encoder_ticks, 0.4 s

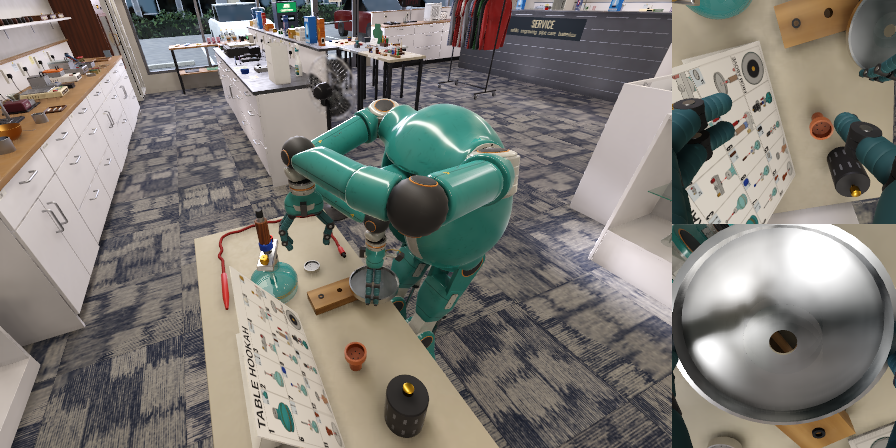R joints 94 14 -95 111 72 -74 63, 245 76 80, 1 0 -100, 55 83 0, 126, tips 0 -84 140, 12 83 141, -12 82 141. L joints 107 51 -75 104 -79 90 -123, 443 76 314, 1 1 -100, -95 32 -1, 74, tips 0 46 146, 12 -45 146, -12 -45 147. Torso joints 462. Base. Camera 614 698 818, -30 -76 -58, -92 40 -4
3119,2207,966,3308,2864,1203,2768,126,0,-84,140,12,83,141,-12,82,141,3268,2628,1192,3229,1151,3068,654,74,0,46,146,12,-45,146,-12,-45,147,462,0,0,2048

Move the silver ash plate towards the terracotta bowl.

3109,2043,990,3050,2892,1211,2661,126,0,-58,149,12,61,149,-12,61,149,3268,2628,1192,3229,1151,3068,654,75,0,46,146,12,-45,147,-12,-45,147,462,0,0,2048
